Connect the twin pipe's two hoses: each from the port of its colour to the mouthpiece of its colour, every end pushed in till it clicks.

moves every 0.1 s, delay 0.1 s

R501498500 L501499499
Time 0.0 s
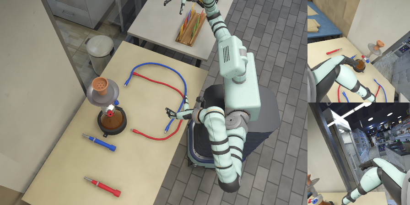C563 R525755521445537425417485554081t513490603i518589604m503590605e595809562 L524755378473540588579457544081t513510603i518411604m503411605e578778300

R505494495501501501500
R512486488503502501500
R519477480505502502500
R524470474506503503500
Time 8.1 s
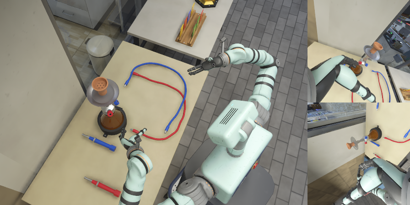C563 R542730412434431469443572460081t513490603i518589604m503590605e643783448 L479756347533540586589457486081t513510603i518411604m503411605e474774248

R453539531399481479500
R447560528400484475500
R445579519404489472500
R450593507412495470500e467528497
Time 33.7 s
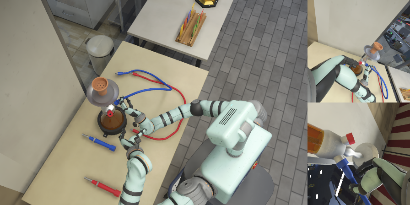C563 R460810413463485592446423466033t512516604i517562605m503561606e559820405 L478755346533540586589457485081t513510603i518411604m503411605e474773248

R505500491
R509502482
R510502480500500501500
R509501482
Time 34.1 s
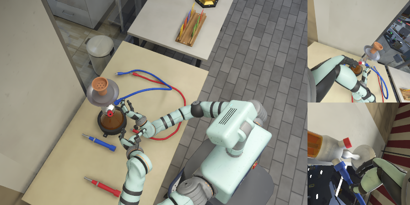C563 R463812407463485592446423466031t513518604i518561605m504561606e561823402 L478755346533540586589457485081t513510603i518411604m503411605e474773248

R506500489
hold
hold
hold
hold
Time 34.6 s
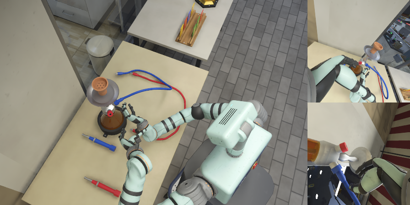C563 R464812404464485592446423466031t513518604i518561605m504561606e561824401 L478755346533540586589457485081t513510603i518411604m503411605e474773248

L503499500500501500500
L507500502501504498500
L511501505502507496500e499505501
L516501507503510494500e499506501
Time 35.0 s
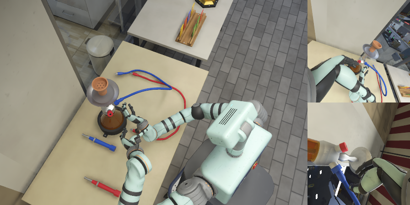C563 R464812404464485592446423466031t513518604i518561605m504561606e561824401 L481756347539537584587455480081t513510603i518411604m503411605e474775249

L521499507505514491500e498511502
L526497507507517488500e497515504
L529495506509519485500e497518505
L530490505512520483500e497521506
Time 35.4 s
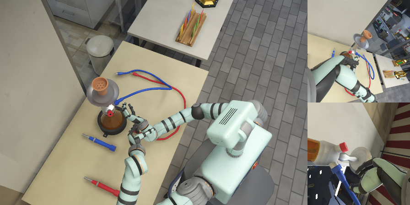C563 R464812404464485592446423466031t513518604i518561605m504561606e561824401 L492755350564520574570444455081t513510603i518411604m503410605e473780250

L529483503516520479500e498523506
L526476499519520475500e499526506
L519468494521519471500e500528507
L508463490522516467500e501531508
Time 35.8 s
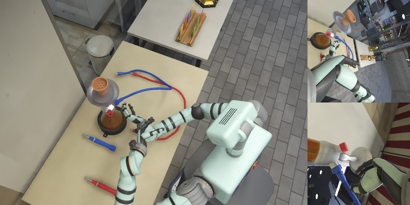C563 R464812404464485592446423466031t513518604i518561605m504561606e561824401 L503744349582475551530442424081t513510603i518411604m503410605e472790253

L494461488523512462500e503533509
L478461487523509458500e504534510
L461467486521505454500e507535509
L445479488517501451500e510537508
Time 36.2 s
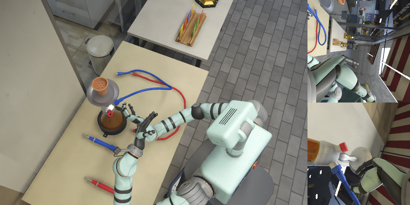C563 R464812404464485592446423466031t513518604i518561605m504561606e561824401 L493726342552418523489466406081t513510603i518411604m503410605e474803256

L433495492511498449500e512536509
L427514498506497447500e514536509
L427533505500497447500
L434552511494499448500
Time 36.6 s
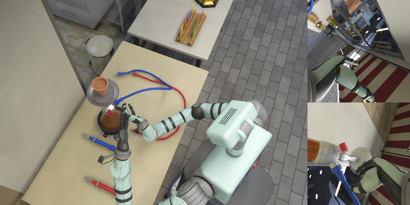C563 R464812404464485592446423466031t513518604i518561605m504561606e561824401 L459731341478404515476490403081t513510603i518411604m503410605e480818259

L446567516489502450500e520531508
L462577520485506453500e521530508
L479584522483511456500e521527506
L491588521483514456500e520523504
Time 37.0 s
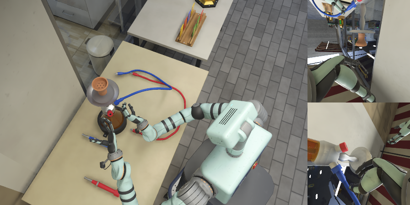C563 R464812404464485592446423466031t513518604i518561605m504561606e561824401 L438766350424446536461493408081t513510603i518411604m503410605e489831262

L500590517483515456500e519519502
L506591509484516454500e518515499
L510592500485515451500e517511496
L513590490485511448500e514507494
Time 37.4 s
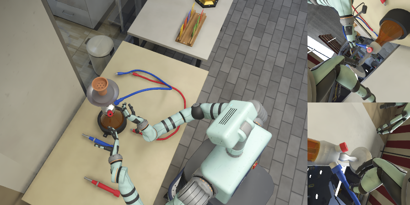C563 R464812404464485592446423466031t513518604i518561605m504561606e561824401 L440810355422516560440509420081t513510603i518411604m503410605e499839261

L515583481486507448500e512505492
L516572476487504452500e509503492
L515558475488501459500e506500492
L514543476490500466500e504499493
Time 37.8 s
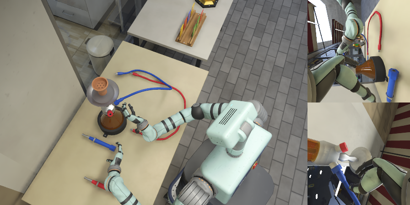C563 R464812404464485592446423466031t513518604i518561605m504561606e561824401 L448845345459572556451535420081t513510603i518411604m503410605e504841258

L512530480493499474500e503499495
L508518486495499483500e501499497
L505509493496499491500e500499499
L503502498
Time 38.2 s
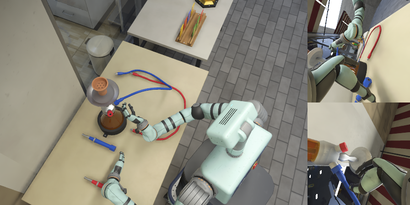C563 R464812404464485592446423466031t513518604i518561605m504561606e561824401 L452856339481585550463541417081t513510603i518411604m503410605e506841256

hold
L501498500500500500500
hold
B500501500
B497508500
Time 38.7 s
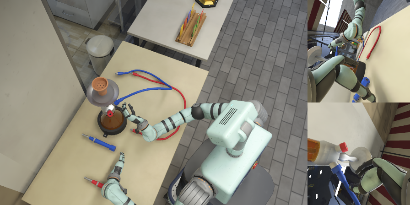C563 R464812404464485592446423466031t513518604i518561605m504561606e561824401 L452856339482585549463541416081t513510603i518411604m503410605e506841256

B493521500
L500499496 B489534500
B486544501
B484551501
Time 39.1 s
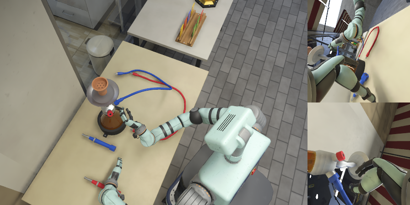C563 R458812391463485592446423466031t513518604i518561605m504561606e555824388 L447856325481585549463540416081t513510603i518411604m503410605e500841242

B483553500
B484550500
B487542501
B490530501
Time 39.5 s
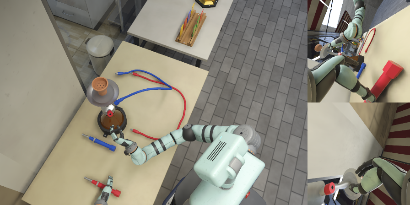C563 R448812368463485592446423465031t513518604i518561605m504561606e546824367 L437856303482585550463541417081t513510603i518411604m503410605e491841221

B495517500
hold
hold
R502498502
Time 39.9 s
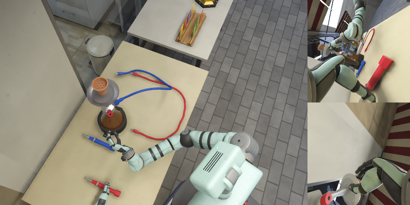C563 R447812366463485592446423466031t513518604i518561605m504561606e544824363 L435856300481585549463540416081t513510603i518411604m503410605e489841217

hold
hold
hold
hold
